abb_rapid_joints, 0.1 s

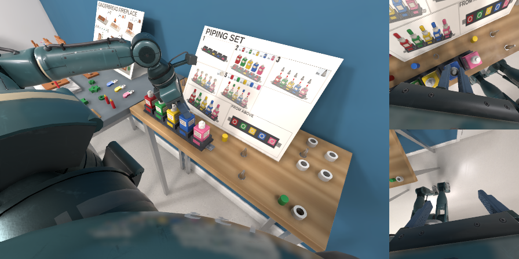R joints 119 80 -82 127 -63 115 -127, 287 -326 242, 0 0 -100, 0 -100 0, 110. L joints 100 95 -98 127 93 -68 -6, 376 344 96, 32 -26 -91, -61 -79 1, 19. Torso joints 363. Base. Camera 90 54 433, 52 46 -72, 67 -75 0
T_ROB_R: MoveAbsJ [119.0,80.2,-82.4,127.0,-62.6,114.7,-126.7], vmax, fine, tool0;
T_ROB_R: g_MoveTo 110.0;
T_ROB_L: MoveAbsJ [100.0,94.7,-97.9,126.8,93.4,-68.2,-6.1], vmax, fine, tool0;
T_ROB_L: g_MoveTo 18.5;
Set_torso [363.2];
Set_base [0.0,0.0,0.0];

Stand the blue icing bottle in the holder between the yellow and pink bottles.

T_ROB_L: MoveAbsJ [98.8,94.8,-98.8,126.9,92.2,-66.4,-6.2], vmax, fine, tool0;
T_ROB_L: g_MoveTo 14.7;
Set_base [0.0,0.1,0.0];
